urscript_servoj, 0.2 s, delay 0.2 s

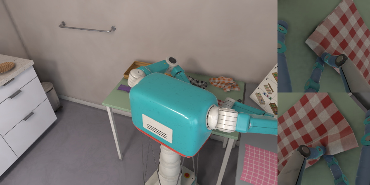R joints 54 55 -74 127 29 -71 -110, 433 -172 26, 54 16 -82, -77 -30 -56, 0, tips 0 -4 121, 85 0 117, 0 6 121, -85 0 117. L joints 85 15 -98 111 49 -95 -39, 374 30 26, 54 17 -83, 77 30 56, 0, tips 0 4 123, 78 0 121, 0 -5 127, -78 0 121. Torso joints 427. Base. Camera -696 -468 1095, 55 55 -62, 65 -75 -9
servoj([0.9339, 0.9532, -1.2976, 2.2155, 0.5127, -1.2468, -1.9167]) # right
rq_move(255) # right
set_thumb([0.000, -0.004, 0.121]) # right
set_index([0.085, 0.000, 0.117]) # right
set_middle([0.000, 0.006, 0.121]) # right
set_ring([-0.085, 0.000, 0.117]) # right
servoj([1.4831, 0.2558, -1.7108, 1.9415, 0.8601, -1.6523, -0.6851]) # left
rq_move(255) # left
set_thumb([0.000, 0.004, 0.123]) # left
set_index([0.078, 0.000, 0.121]) # left
set_middle([0.000, -0.005, 0.127]) # left
set_ring([-0.078, 0.000, 0.121]) # left
set_torso([0.427])
set_base([0.000, 0.000, 0.0000])

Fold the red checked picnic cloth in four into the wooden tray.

rq_move(186) # right
set_thumb([0.000, -0.023, 0.123]) # right
set_index([0.095, 0.000, 0.110]) # right
set_middle([0.000, 0.024, 0.123]) # right
set_ring([-0.095, 0.000, 0.110]) # right
rq_move(182) # left
set_thumb([0.000, 0.024, 0.123]) # left
set_index([0.094, 0.000, 0.110]) # left
set_middle([0.000, -0.025, 0.121]) # left
set_ring([-0.096, 0.000, 0.109]) # left
set_base([0.000, 0.000, -0.0001])
